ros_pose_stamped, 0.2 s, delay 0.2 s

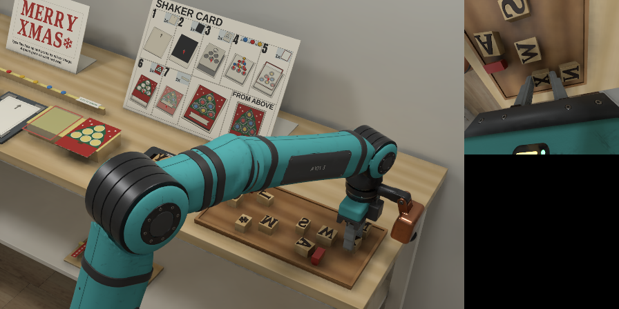R 763 -169 835, 0 0 -100, 100 8 0, 33. Camera -375 -634 1923, 66 46 -59, 59 -81 4
pose: {position: {x: 0.7626, y: -0.1690, z: 0.8346}, orientation: {x: -0.677, y: -0.736, z: 0.000, w: 0.002}}
gripper: {position: 0.0328}

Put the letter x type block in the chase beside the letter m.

pose: {position: {x: 0.7595, y: -0.1515, z: 0.8765}, orientation: {x: -0.677, y: -0.736, z: 0.000, w: 0.001}}
gripper: {position: 0.0238}
